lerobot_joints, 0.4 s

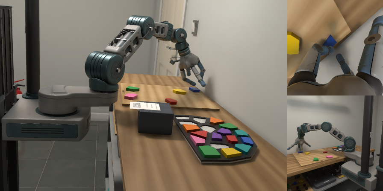R joints -7 -41 47 56 36 50 16, 713 357 65, 50 -1 -87, 87 -2 50, 16, tips 0 -17 157, 124 0 138, 0 18 157, -124 0 138. Torso joints 519. Base. Camera 187 -1038 359, 17 95 -26, 98 -15 9
{"j1.pos": -7.5, "j2.pos": -40.8, "j3.pos": 47.4, "j4.pos": 56.3, "j5.pos": 35.8, "j6.pos": 50.0, "j7.pos": 16.4, "grip.pos": 10, "thumb_x.pos": 0.0, "thumb_y.pos": -17.3, "thumb_z.pos": 157.3, "index_x.pos": 123.8, "index_y.pos": 0.0, "index_z.pos": 138.3, "middle_x.pos": 0.0, "middle_y.pos": 17.6, "middle_z.pos": 157.4, "ring_x.pos": -123.9, "ring_y.pos": 0.0, "ring_z.pos": 138.3, "t1.pos": 518.8, "forward.pos": 0.0, "left.pos": 0.0, "turn_left.pos": 0.0}

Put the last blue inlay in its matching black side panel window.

{"j1.pos": -6.2, "j2.pos": -42.4, "j3.pos": 48.0, "j4.pos": 57.8, "j5.pos": 34.6, "j6.pos": 48.4, "j7.pos": 18.4, "grip.pos": 10, "thumb_x.pos": 0.0, "thumb_y.pos": -17.6, "thumb_z.pos": 157.4, "index_x.pos": 124.3, "index_y.pos": 0.0, "index_z.pos": 138.3, "middle_x.pos": 0.0, "middle_y.pos": 17.5, "middle_z.pos": 156.9, "ring_x.pos": -124.4, "ring_y.pos": 0.0, "ring_z.pos": 138.1, "t1.pos": 518.8, "forward.pos": 0.1, "left.pos": 0.0, "turn_left.pos": 0.0}
